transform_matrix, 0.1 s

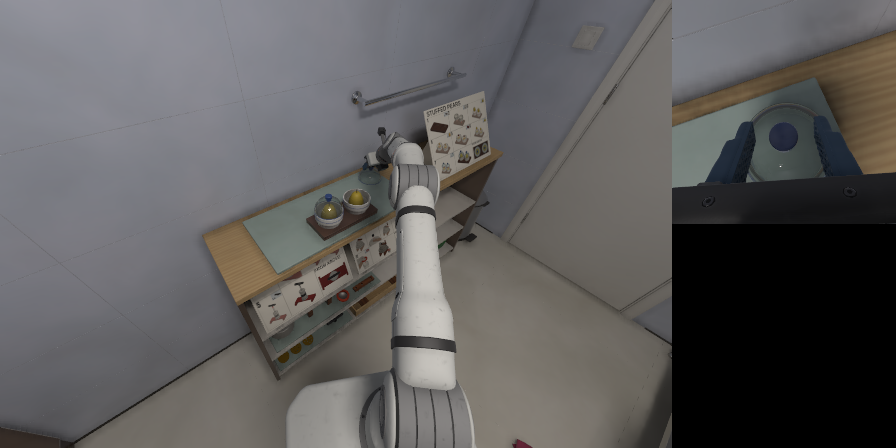R 923 -161 880, 66 14 -74, 20 -98 -1, 48. Camera 5 137 1472, 71 -11 -70, -16 -99 0
matrix: 0.727 0.200 0.657 0.923 0.143 -0.980 0.140 -0.161 0.671 -0.008 -0.741 0.880; gripper: 0.048

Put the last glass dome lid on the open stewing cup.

matrix: 0.727 0.200 0.657 0.923 0.143 -0.980 0.140 -0.161 0.672 -0.008 -0.741 0.880; gripper: 0.019
